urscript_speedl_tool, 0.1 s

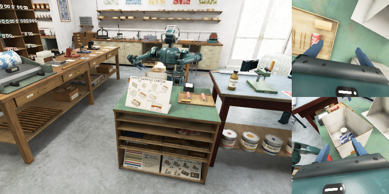R -31 547 1905, 75 50 -44, -51 1 -86, 70. L 335 605 1580, -7 95 -29, -99 -3 15, 103. Base. Camera 786, 1 44 90, 100 -1 0

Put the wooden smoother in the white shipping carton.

speedl(in_tool([0.000, 0.000, 0.000, 0.00, 0.00, 0.00]), a=5) # right
rq_move(93) # right
speedl(in_tool([0.077, -0.173, 0.132, 0.02, 0.01, -0.03]), a=5) # left
rq_move(16) # left
set_base([0.000, 0.000, 0.00])
